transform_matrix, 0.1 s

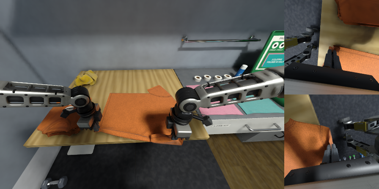R 306 -146 931, -10 0 -100, -99 5 10, 2. L 377 214 894, -6 0 -100, 100 -5 -6, 4. Base. Head -2 43. Camera 122 -3 1358, 73 -3 -69, -4 -100 0
right matrix: -0.053 -0.994 -0.099 0.306 -0.999 0.053 0.003 -0.146 0.002 0.099 -0.995 0.931; gripper: 0.002
left matrix: 0.049 0.997 -0.058 0.377 0.999 -0.049 0.003 0.214 0.000 -0.059 -0.998 0.894; gripper: 0.004
base: 0.000 0.000 0.000
head: -0.035 0.758

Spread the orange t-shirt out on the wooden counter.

right matrix: -0.052 -0.983 -0.177 0.336 -0.999 0.052 0.006 -0.148 0.003 0.177 -0.984 0.931; gripper: 0.000
left matrix: 0.049 0.992 -0.119 0.387 0.999 -0.049 0.005 0.214 -0.001 -0.119 -0.993 0.894; gripper: 0.000
